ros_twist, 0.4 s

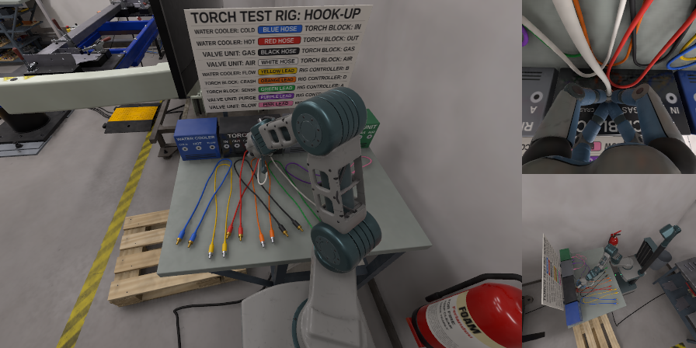R 703 99 89, 72 3 -69, 46 73 51, 7, tips 0 -18 155, 17 0 155, 0 7 151, -9 0 152. Base. Head -6 49. Camera 17 155 688, 66 -7 -75, -10 -100 0

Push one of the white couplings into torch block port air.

twist: {linear: {x: 0.006, y: 0.000, z: -0.001}, angular: {x: 0.00, y: 0.00, z: 0.00}}
gripper: {position: 0.000}
thumb: {thumb_x: 0.000, thumb_y: 0.000, thumb_z: 0.000}
index: {index_x: 0.000, index_y: 0.000, index_z: 0.000}
middle: {middle_x: 0.000, middle_y: 0.000, middle_z: 0.000}
ring: {ring_x: 0.000, ring_y: 0.000, ring_z: 0.000}
cmd_vel: {linear: {x: 0.000, y: 0.000}, angular: {z: 0.000}}
head: {pan: 0.00, tilt: 0.00}
